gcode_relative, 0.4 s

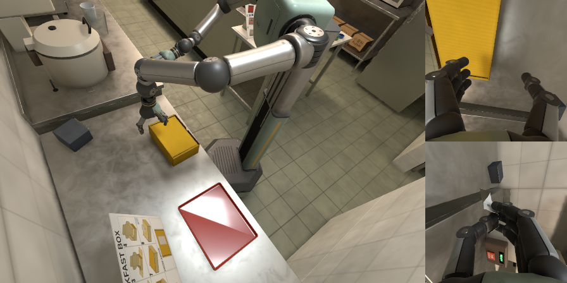R 604 -182 1006, 81 48 -34, 29 17 94, 0, tips 0 -5 144, 23 1 145, 0 8 147, -23 1 145. L 603 182 966, -1 1 -100, 83 56 0, 95, tips 0 57 145, 23 -56 147, 0 -56 147, -23 -56 147. Base. Camera 533 835 1780, -20 -55 -81, -98 15 15

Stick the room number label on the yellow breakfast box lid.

T1 G91 G1 X3.5 Y-0.1 Z-2.2
T2 G91 G1 X3.4 Y-0.1 Z-2.1 A-0.1 B0.2 C0.0 S95.9
M100 (base) -7.0 1.6 -1.0
